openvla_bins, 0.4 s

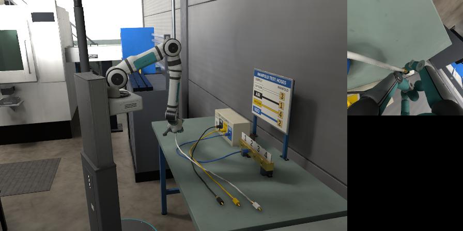R 22 106 2002, 13 44 89, 9 -90 43, 39, tips 0 28 100, 11 -3 145, 16 21 108, -16 22 108, -11 -3 145. Base. Camera 776, -2 -95 -30

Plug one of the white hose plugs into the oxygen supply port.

167 118 153 130 184 146 62 128 128 128 128 128 128 128 128 128 128 128 128 128 128 128 128 128 128
